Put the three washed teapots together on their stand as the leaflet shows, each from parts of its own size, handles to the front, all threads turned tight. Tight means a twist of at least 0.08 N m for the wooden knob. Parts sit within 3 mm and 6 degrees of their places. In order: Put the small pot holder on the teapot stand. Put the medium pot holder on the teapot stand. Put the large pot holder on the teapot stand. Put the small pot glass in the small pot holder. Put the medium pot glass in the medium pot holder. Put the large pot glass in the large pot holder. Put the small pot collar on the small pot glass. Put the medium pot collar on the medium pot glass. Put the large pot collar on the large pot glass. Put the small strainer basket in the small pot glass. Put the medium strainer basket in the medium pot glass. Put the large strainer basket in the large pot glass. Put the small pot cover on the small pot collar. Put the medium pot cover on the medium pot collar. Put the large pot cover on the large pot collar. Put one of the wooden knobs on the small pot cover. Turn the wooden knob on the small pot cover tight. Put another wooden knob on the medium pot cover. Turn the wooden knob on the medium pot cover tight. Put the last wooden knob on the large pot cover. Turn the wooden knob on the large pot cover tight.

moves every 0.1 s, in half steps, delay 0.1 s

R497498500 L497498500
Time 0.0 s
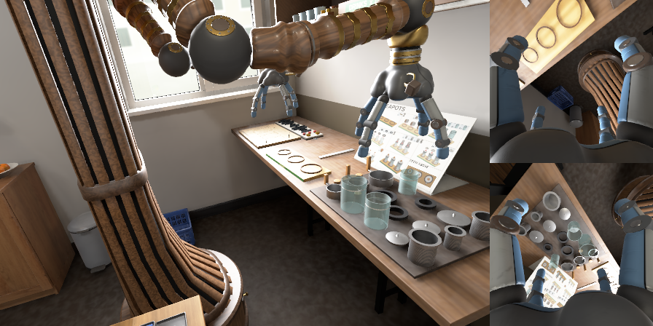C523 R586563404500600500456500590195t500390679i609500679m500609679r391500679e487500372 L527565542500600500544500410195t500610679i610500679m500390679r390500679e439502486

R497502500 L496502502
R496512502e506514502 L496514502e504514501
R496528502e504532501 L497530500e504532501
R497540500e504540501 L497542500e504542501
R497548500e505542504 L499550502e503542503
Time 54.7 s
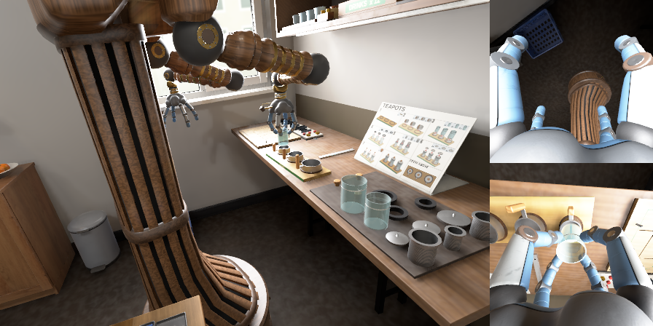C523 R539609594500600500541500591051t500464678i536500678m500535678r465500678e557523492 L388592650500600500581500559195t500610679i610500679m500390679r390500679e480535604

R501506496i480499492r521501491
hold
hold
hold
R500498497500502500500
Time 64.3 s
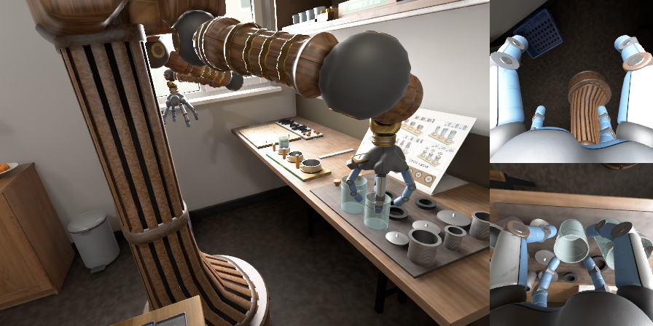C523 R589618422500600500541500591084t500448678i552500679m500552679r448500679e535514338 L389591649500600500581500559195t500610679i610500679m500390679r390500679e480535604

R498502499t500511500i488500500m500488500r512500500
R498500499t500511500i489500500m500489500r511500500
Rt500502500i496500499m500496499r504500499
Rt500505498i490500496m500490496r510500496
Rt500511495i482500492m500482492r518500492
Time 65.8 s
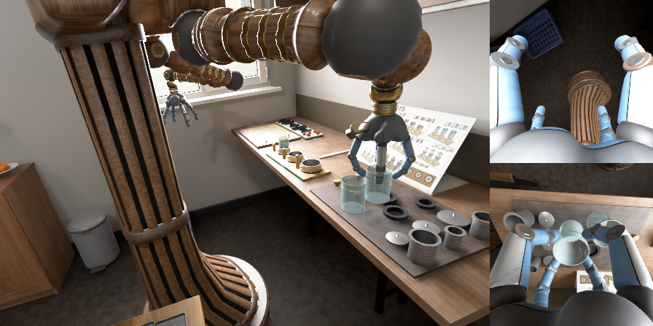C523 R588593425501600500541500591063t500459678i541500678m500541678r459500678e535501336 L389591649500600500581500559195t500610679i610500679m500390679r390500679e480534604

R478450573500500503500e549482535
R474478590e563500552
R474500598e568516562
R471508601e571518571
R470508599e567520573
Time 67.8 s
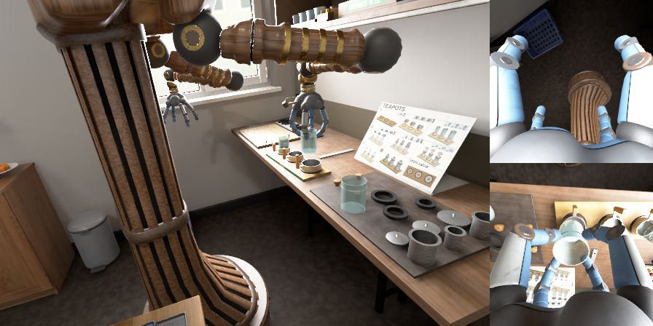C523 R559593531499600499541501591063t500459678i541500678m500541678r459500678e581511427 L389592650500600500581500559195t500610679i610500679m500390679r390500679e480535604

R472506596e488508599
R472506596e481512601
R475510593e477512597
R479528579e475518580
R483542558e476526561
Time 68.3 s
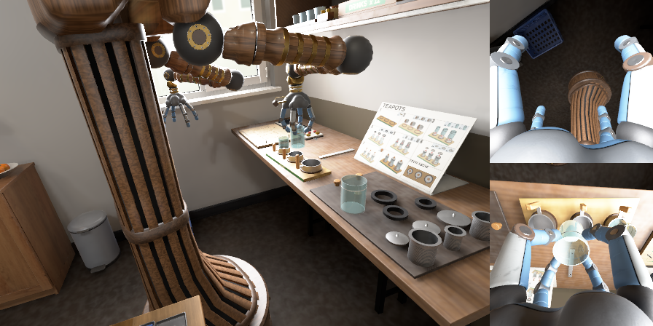C523 R552597559499600499541501591063t500459678i541500678m500541678r459500678e577514456 L388592650500600500581500559195t500610679i610500679m500390679r390500679e480535604

R490540531e483526533
R499530507e492518509
R502520494
R501510496
R500504497
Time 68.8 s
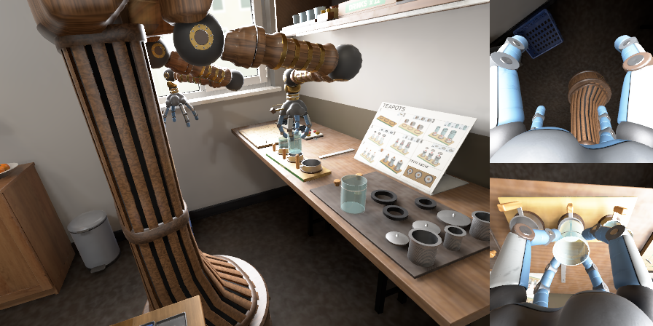C523 R550606565500600500541501591063t500459678i541500678m500541678r459500678e573519464 L389592650500600500581500559195t500610679i610500679m500390679r390500679e480535604

hold
hold
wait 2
R500498497
R501498496
R501498493
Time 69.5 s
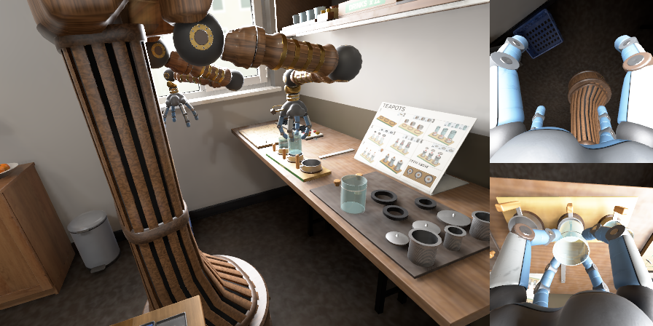C523 R550607565500600500541500591063t500459678i541500678m500541678r459500678e573520464 L388592650500600500581500559195t500610679i610500679m500390679r390500679e480535604

hold
R500498497
hold
hold
R498500496
R498504496
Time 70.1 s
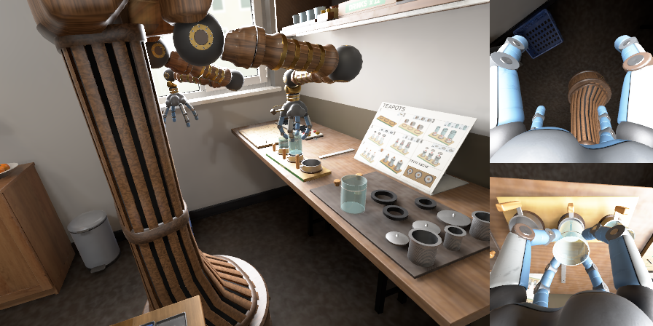C523 R551607565500600500541500591063t500459678i541500678m500541678r459500678e573520464 L388592650500600500581500559195t500610679i610500679m500390679r390500679e480535604

R498508496
R498508499
R498508499
R500508497
R498508496t500513495i479501492m500481493
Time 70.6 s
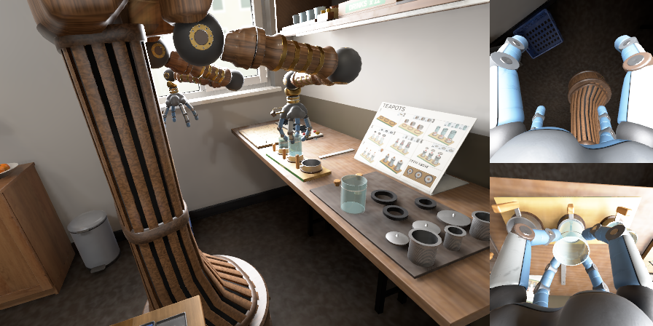C523 R550610565500600500541500591063t500459678i541500678m500541678r459500678e573521464 L388592650500600500581500559195t500610679i610500679m500390679r390500679e480535604

R498508496
R500508497
R500508497
R498508499
R500508497
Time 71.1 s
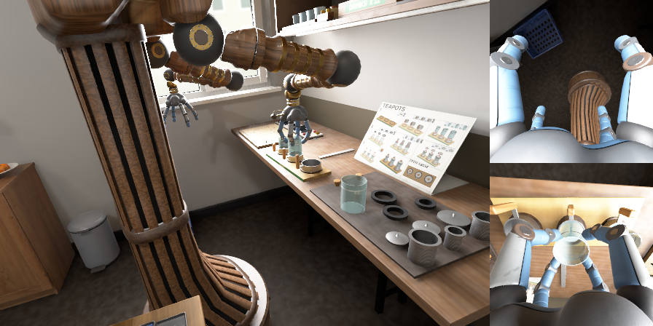C523 R550613564500600500541500591063t500459678i541500678m500541678r459500678e572523464 L388592650500600500581500559195t500610679i610500679m500390679r390500679e480535604

R500508497
R500508497
R500508497e498500506
R500508497
R498504499
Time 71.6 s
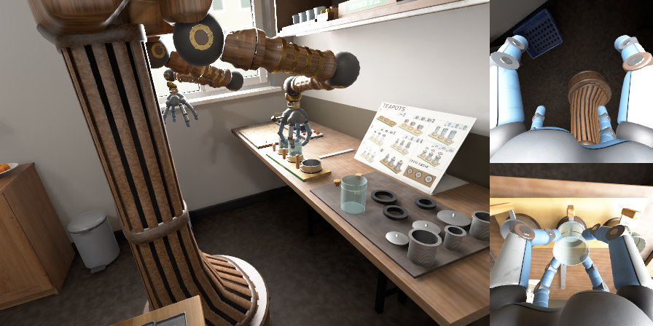C523 R551616564500600500541500591063t500459678i541500678m500541678r459500678e572524464 L388592650500600500581500559195t500610679i610500679m500390679r390500679e480535604

R497500497
Rr519501493
hold
R500500497
Rt500507498i489500497m500490497r510500497
Rt500499500i499500500m500499500r501500500
R500498497i501500500m500501500r499500500
Rt500499500i501500500m500501500r499500500
Rt500498500i502500500m500502500r498500500
Rt500497500i502500500m500502500r498500500
Rt500493500i508500500m500507500r493500500
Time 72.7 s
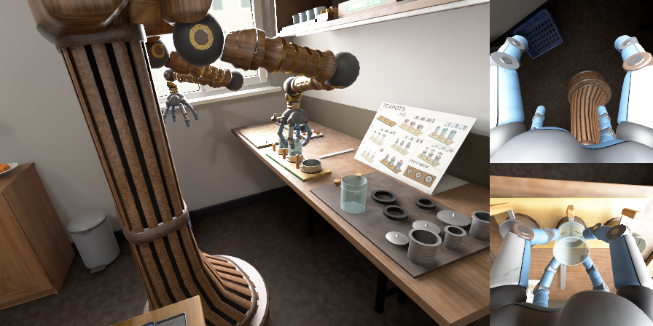C523 R550616565500600500541500591068t500456678i544500679m500544679r456500678e571524464 L388592650500600500581500559195t500610679i610500679m500390679r390500679e480535604

Rm500507500r493500500
Rt500496500
R498490496t500497500i503500500m500503500r496500500
R498462496t500493500i507500500m500507500r493500500
R503440487
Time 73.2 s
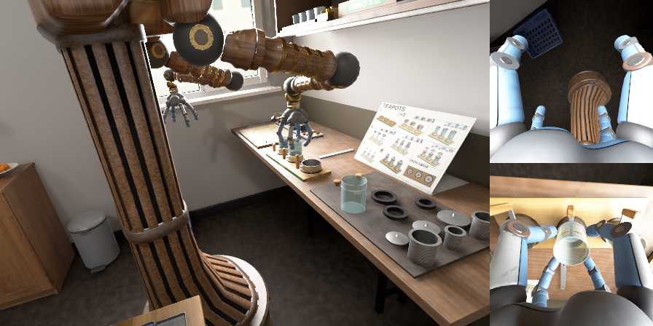C523 R550616564500600500541500591083t500449678i552500679m500551679r449500679e572524464 L388592650500600500581500559195t500610679i610500679m500390679r390500679e480535604

R511440452e522470458
R519452420e527472429
R525466404e526482412
R524480398e520490410
R523488397e515490406
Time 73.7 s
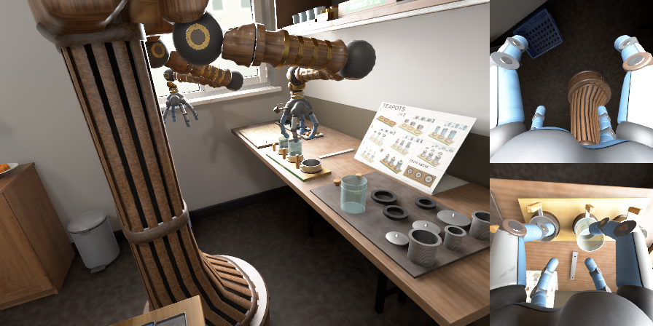C523 R554602550500600501541499591095t500443678i558500679m500557679r443500679e578517448 L388592650500600500581500559195t500610679i610500679m500390679r390500679e480534604

R523490397e510490407
R523492397e505490403
R524494395
R526494397
R526494397e489488403
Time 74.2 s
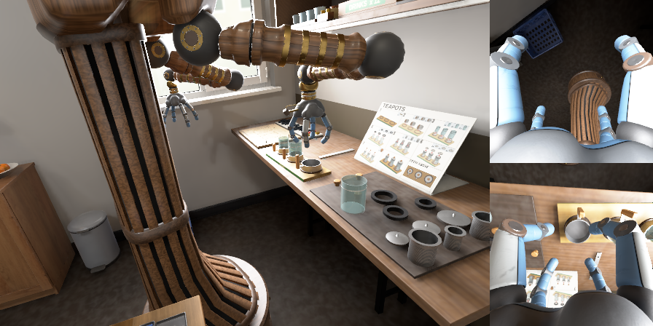C523 R561599521500600501541499591095t500443678i558500679m500557679r443500679e580514419 L388592650500600500581500559195t500610679i610500679m500390679r390500679e480534604

R526494397e485482402
R524494395e479482403
R523494397e474484403
R524494398e468484406
R524494398e464478408
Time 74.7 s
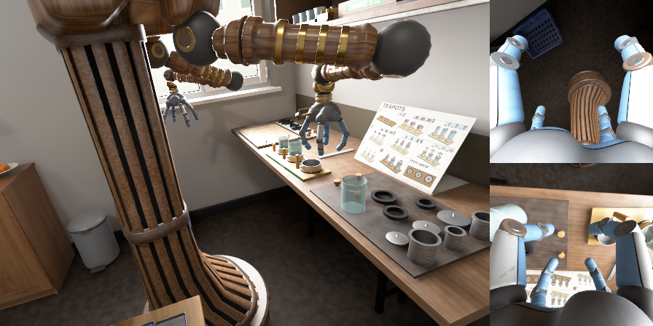C523 R568598493500600501541499591095t500443678i558500679m500557679r443500679e575510390 L389592650500600500581500559195t500610679i610500679m500390679r390500679e480535604

R524496398
R523498400
R523500400498500499500
R522504399e449478424
R522512404
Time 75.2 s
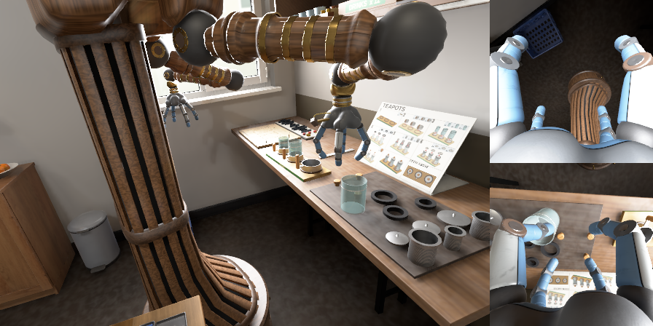C523 R575597465500600501541499591095t500443678i558500679m500557679r443500679e561505363 L389592649500600500581500559195t500610679i610500679m500390679r390500679e480535604

R518524422
R511532446
R505530475
R499522494
R500514500
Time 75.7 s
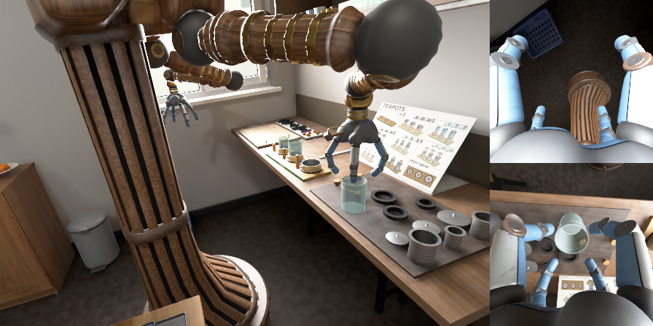C523 R580604447500600501541499591095t500443678i558500679m500557679r443500679e551505350 L389591649500600500581500559195t500610679i610500679m500390679r390500679e480535604

R497508500
hold
R497500500
hold
hold
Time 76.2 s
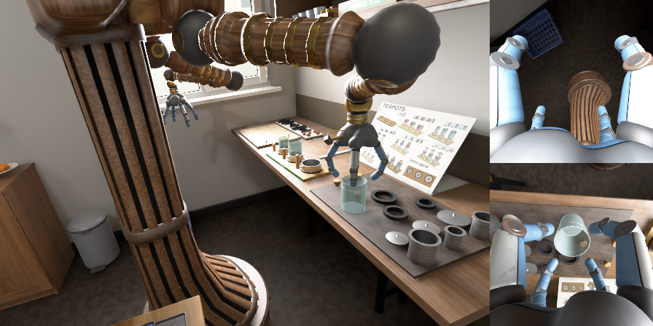C523 R580607447500600500541500591095t500443678i558500679m500557679r443500679e551507350 L389591649500600500581500559195t500610679i610500679m500390679r390500679e480535604

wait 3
R496498502
hold
R497498500
hold
hold
R498512499
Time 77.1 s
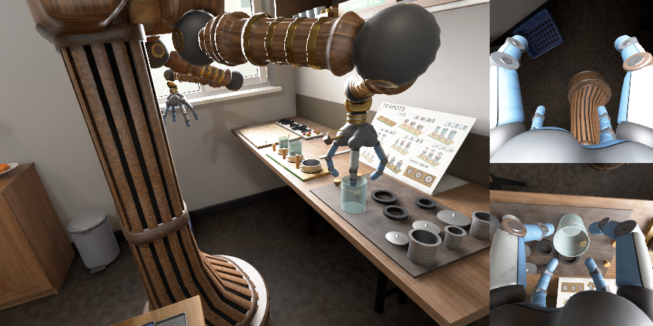C523 R579607447500600500541500591095t500443678i558500679m500557679r443500679e551507351 L389592649500600500581500559195t500610679i610500679m500390679r390500679e480535604

R498528499
R498530499
R498524499500500500500e505508507
R497516500e505506507
R497510500t500502501i497500500m500498500r502500500e503508505
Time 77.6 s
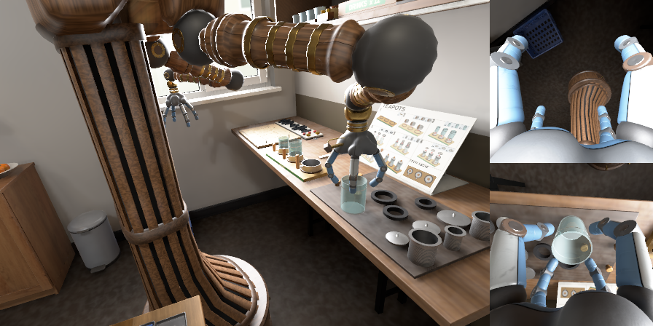C523 R580613447500600500541500591095t500443678i558500679m500557679r443500679e551510352 L389591649500600500581500559195t500610679i610500679m500390679r390500679e480534604

R498508499t500507501i491500500m500492500r508500500
R498504499t500511500i488500500m500488500r512500500
Rt500511500i489500500m500489500r511500500
Rt500504499i494500499m500495499r505500499
Rt500507497i487500495m500488496r511500496
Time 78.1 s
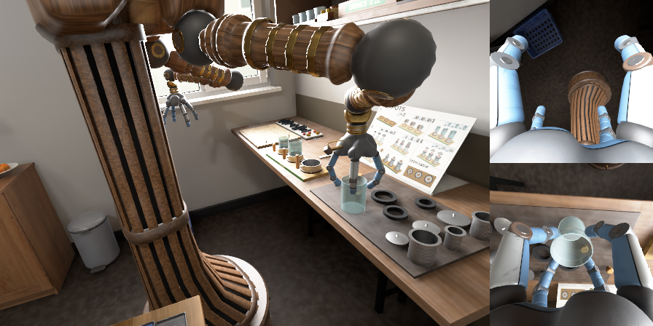C523 R580615447500600500541500591078t500452679i549500680m500550679r451500679e551511352 L389591649500600500581500559195t500610679i610500679m500390679r390500679e480535604

Rt500513494i479500491m500479492r520500492
Rt500514495i479500492m500479492r521501492
hold
R499494502r520501493
R496470507m501480493
R495446519
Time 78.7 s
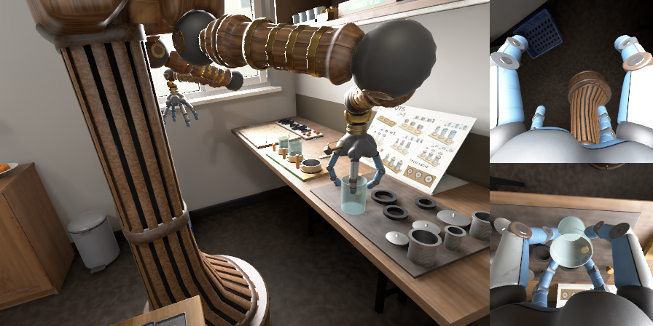C523 R580615447500600500541500591075t500453678i547500678m500548678r452499678e551511352 L389591649500600500581500559195t500610679i610500679m500390679r390500679e480535604

R490440546
R483446574e549484554
R480458590e556496570
R482470594e557502581
R481478596e553508583
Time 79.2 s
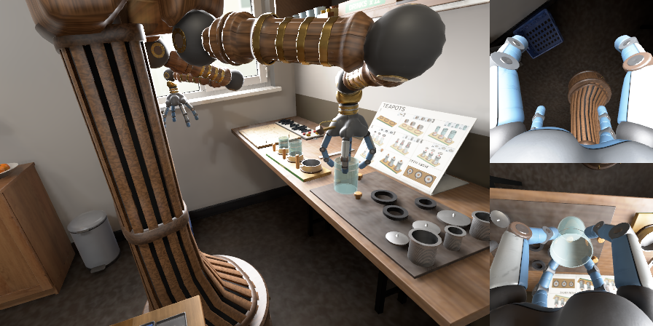C523 R577601462500600500541500591075t500453678i547500678m500548678r452500678e560507362 L389591649500600500581500559195t500610679i610500679m500390679r390500679e480535604

R478480596e549510588
R478484596e546512592
R478486596e542510594
R479488597e536512597
R479490597e531512601
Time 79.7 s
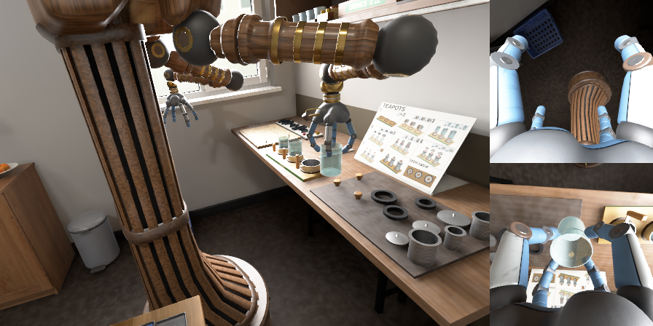C523 R571597489500600500541500591075t500453678i547500678m500548678r452500678e573509386 L389592650500600500581500559195t500610679i610500679m500390679r390500679e480535604

R479490597e526508600
R479492597e521508600
R479496597e515510601
R479502594e509512599
R481512583e503516588
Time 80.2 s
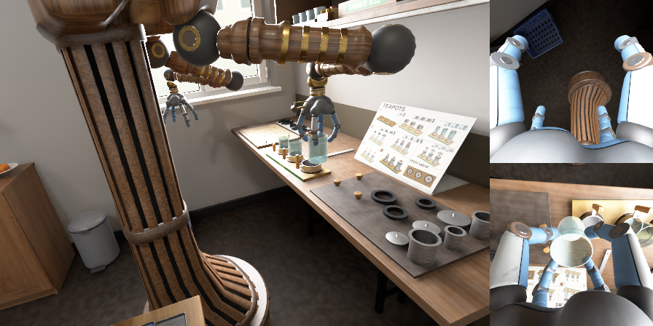C523 R566595517500600499541501591075t500453678i547500678m500548678r452500678e580511415 L389592650500600500581500559195t500610679i610500679m500390679r390500679e480535604

R485520565e498516571
R491524536
R497524510
R500516497
R499508494
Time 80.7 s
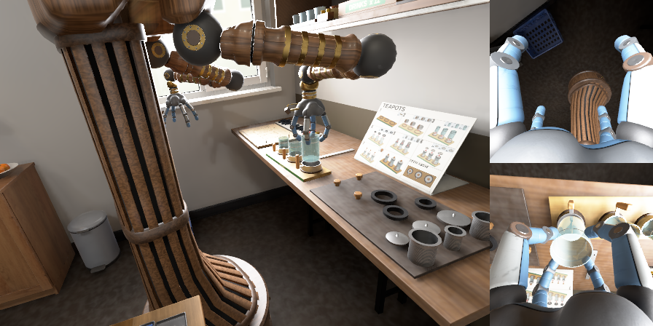C523 R563601533500600499541501591075t500453678i547500678m500548678r452500678e580515431 L388592650500600500581500559195t500610679i610500679m500390679r390500679e480535604

R500504497
R500502497
hold
hold
hold
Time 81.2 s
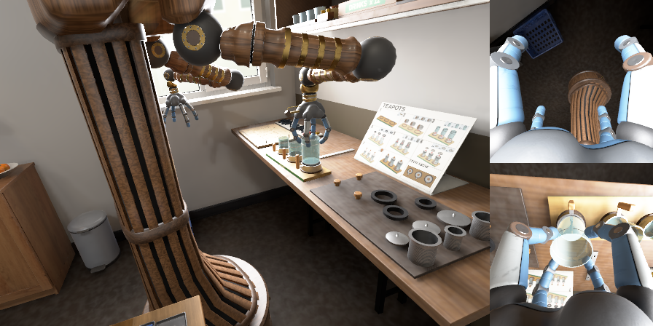C523 R563603532500600500541500591075t500453678i547500678m500548678r452500678e580516430 L388592650500600500581500559195t500610679i610500679m500390679r390500679e480534604

hold
hold
R501498496
hold
hold
Ri480501493m502480493r520502493
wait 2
R498502496
R498506496
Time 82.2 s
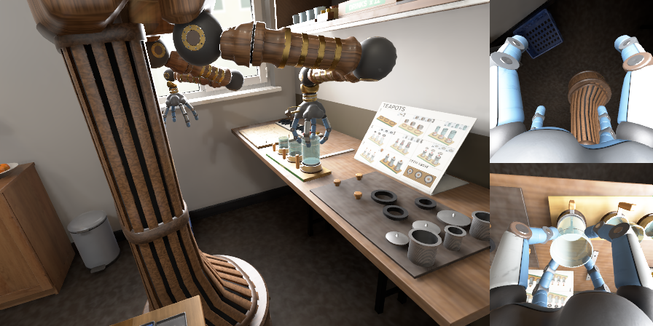C523 R563603532500600500541500591075t500453678i547500678m500548678r452500678e580516430 L388592650500600500581500559195t500610679i610500679m500390679r390500679e480535604

R500508497
R500508497
R497508497
R497508497
R500508497
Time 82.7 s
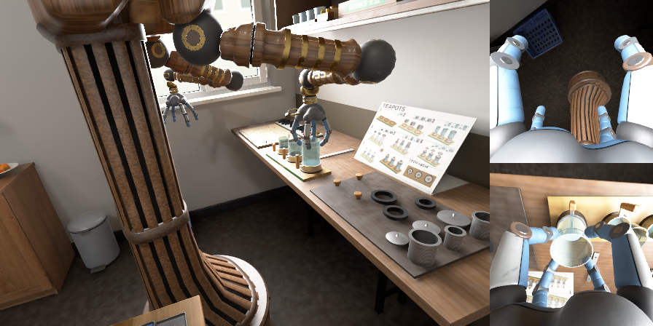C523 R563606532500600500541500591075t500453678i547500678m500548678r452500678e580518430 L389592650500600500581500559195t500610679i610500679m500390679r390500679e480535604

R500508497
R500508497
R500508497
R498508499
R497508497
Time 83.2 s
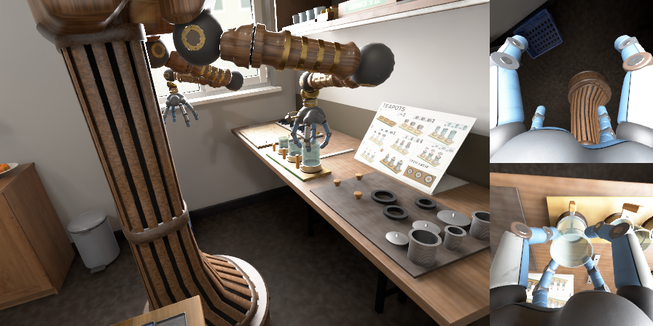C523 R563609532500600500541500591075t500453678i547500678m500548678r452500678e579520430 L388592650500600500581500559195t500610679i610500679m500390679r390500679e480534604

R498508496
R500508497
R500508497e499502504
R498506499e501500506
Re499504504
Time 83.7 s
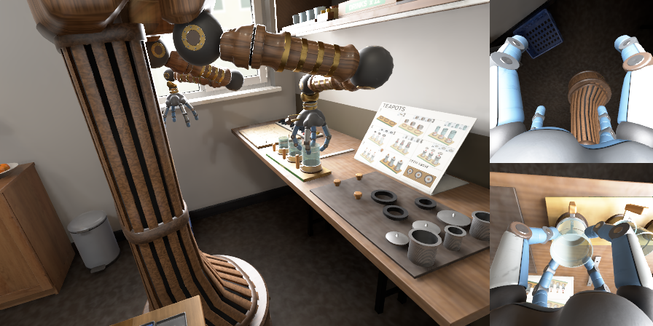C523 R563612532500600500541500591075t500453678i547500678m500548678r452500678e579521430 L388592650500600500581500559195t500610679i610500679m500390679r390500679e480534604

R500500497
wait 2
Rt500509497i485501495m500485495r515501495
R500498497t500503499i495500499m500495499r505500499
Rt500499500i501500500m500501500r499500500
Rt500499500i501500500m500501500r499500500
Rt500498500i501500500m500501500r498500500
Rt500498500i502500500m500502500r498500500
Rt500494500i506500500m500505500r495500500
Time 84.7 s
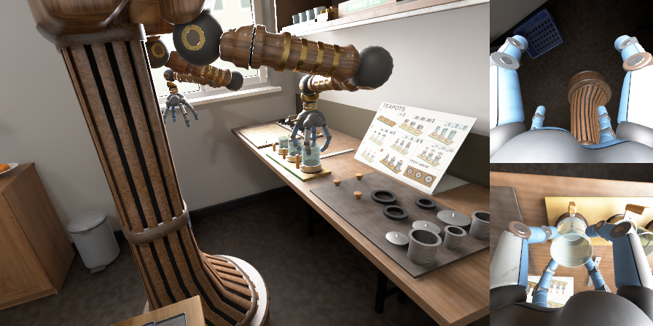C523 R563612532500600500541500591080t500450678i550500679m500551678r450500678e579522430 L388592650500600500581500559195t500610679i610500679m500390679r390500679e480535604

Rt500493500i507500500m500507500r493500500
Rm500505500
Rt500500501i499500500m500499500r501500500
R498478496t500504500i495500500m500496500r504500500
R501450496m500496500e507474498
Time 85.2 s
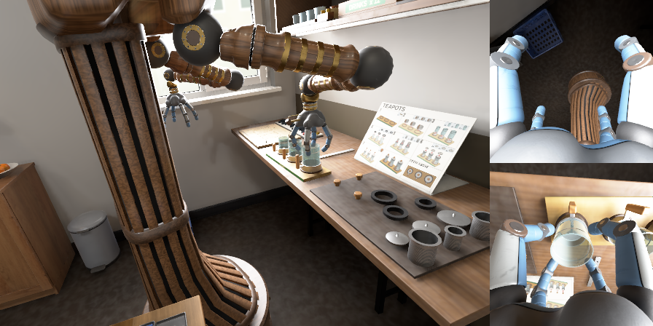C523 R563612532500600500541500591091t500445679i556500679m500556679r445500678e579522430 L388592650500600500581500559195t500610679i610500679m500390679r390500679e480535604

R519446474t500505500i495500500m500496500r504500500e509466476
R543460445t500504500i495500500m500496500r504500500e506472445
R558480426500500503500t500504500m500496500r504500500e500484428
R562498419e496490424
R563508417t500500501m499500500r499500500e492496426
